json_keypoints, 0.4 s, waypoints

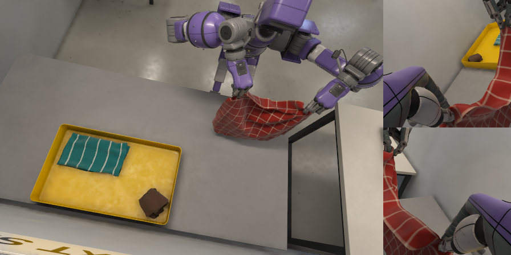R 534 -120 1183, 11 6 -99, 83 54 13, 0, tips 15 44 125, 16 57 127, 7 45 63, -10 43 56. L 535 148 1183, 11 -8 -99, -83 54 -13, 0, tips 16 -47 124, 16 -61 125, 7 -45 63, -10 -44 56. Base. Camera 985 -297 1882, -37 5 -93, -17 98 12
{"right": {"points": [521.0, -127.2, 1301.6, 525.7, -124.9, 1181.3, 542.3, -114.1, 1183.8], "thumb": [15.1, 43.8, 125.2], "index": [15.8, 57.1, 127.0], "middle": [6.5, 44.8, 62.9], "ring": [-9.9, 42.6, 55.7]}, "left": {"points": [522.1, 157.1, 1301.7, 526.7, 153.5, 1181.4, 543.3, 142.7, 1184.0], "thumb": [15.8, -47.3, 123.9], "index": [15.6, -60.6, 124.6], "middle": [6.9, -45.1, 62.9], "ring": [-9.8, -43.6, 55.5]}, "base": [0.0, 0.0, 0.000]}

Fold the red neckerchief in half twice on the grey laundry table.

{"right": {"points": [504.9, -127.2, 1299.5, 508.9, -125.4, 1179.2, 525.5, -114.5, 1181.6], "thumb": [17.7, 70.4, 113.2], "index": [21.6, 24.9, 111.9], "middle": [6.6, 44.5, 63.4], "ring": [-9.8, 42.7, 55.7]}, "left": {"points": [506.6, 156.4, 1300.3, 509.4, 153.9, 1179.9, 525.9, 143.0, 1182.2], "thumb": [17.3, -69.5, 113.3], "index": [19.5, -38.2, 115.1], "middle": [6.9, -45.2, 62.9]}, "base": [0.1, 0.0, 0.000]}
